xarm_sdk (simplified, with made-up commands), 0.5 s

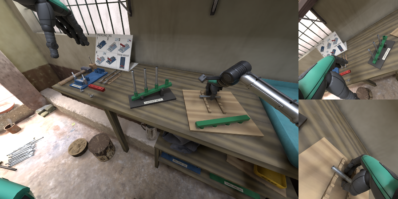R 660 -207 885, 2 -14 -99, 100 9 1, 25, tips 15 27 125, 23 67 126, 7 67 125, -10 40 66, -21 39 59. L 439 311 1181, 0 0 -100, -100 0 0, 96, tips 15 12 123, 21 -106 124, 4 -106 125, -13 -107 122, -28 -104 102. Base. Camera 164 19 1259, 73 18 -66, 20 -98 -4
right.set_servo_cartesian([660.4, -207.2, 884.7, 179.5, 8.2, 95.3])
right.set_gripper_position(222)
right.move_thumb(15.2, 26.8, 124.7)
right.move_index(23.4, 66.8, 125.8)
right.move_middle(6.8, 67.0, 125.2)
right.move_ring(-9.8, 40.1, 65.9)
right.move_little(-21.4, 39.3, 59.5)
left.set_servo_cartesian([439.1, 311.5, 1180.8, 180.0, 0.0, -90.0])
left.set_gripper_position(850)
left.move_thumb(15.1, 12.0, 123.1)
left.move_index(21.1, -105.7, 124.2)
left.move_middle(4.0, -106.2, 125.3)
left.move_ring(-12.5, -106.9, 121.5)
left.move_little(-28.1, -104.4, 102.2)
base.move(0.0, 0.0, 0.0)

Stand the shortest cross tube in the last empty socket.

right.set_servo_cartesian([660.5, -206.9, 884.9, 179.5, 8.2, 95.3])
right.set_gripper_position(0)
right.move_thumb(15.3, 36.6, 124.7)
right.move_index(23.4, 54.7, 125.9)
right.move_middle(6.0, 57.9, 125.2)
right.move_ring(-9.8, 40.1, 66.1)
right.move_little(-21.4, 39.6, 59.1)
left.set_servo_cartesian([439.2, 311.6, 1180.7, 180.0, 0.0, -90.0])
